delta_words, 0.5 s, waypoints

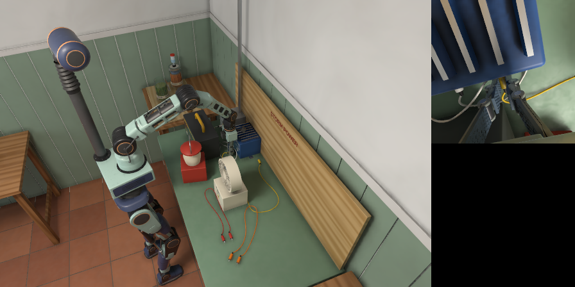R 21 1305 1311, 0 100 0, 32 0 -95, 12. Base. Camera 2149, -4 69 73, 100 5 0

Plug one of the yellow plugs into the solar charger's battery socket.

R up 22 near 1 tipaway 2 tipright 5 close 12 B500500500
